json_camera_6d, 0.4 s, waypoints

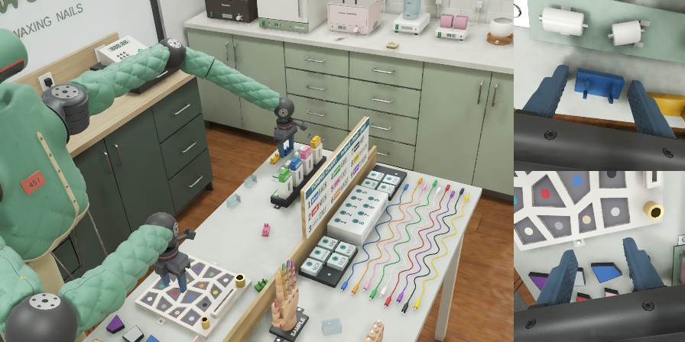R -233 323 1497, 8 82 57, 85 24 -47, 50. L 128 -87 2268, 9 82 57, -59 50 -64, 65. Base. Camera 1246, -9 -82 -57
{"right": {"position": [-0.233, 0.323, 1.497], "rotation": [0.515, -0.523, 0.678, 0.853, 0.235, -0.466], "gripper": 0.050}, "left": {"position": [0.128, -0.087, 2.268], "rotation": [0.806, 0.276, -0.523, -0.585, 0.502, -0.637], "gripper": 0.065}, "base": [0.000, 0.000, 0.000]}

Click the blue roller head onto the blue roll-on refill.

{"right": {"position": [-0.233, 0.323, 1.497], "rotation": [0.515, -0.524, 0.679, 0.853, 0.235, -0.465], "gripper": 0.050}, "left": {"position": [0.128, -0.087, 2.268], "rotation": [0.806, 0.279, -0.522, -0.585, 0.507, -0.633], "gripper": 0.015}, "base": [0.000, 0.000, 0.000]}
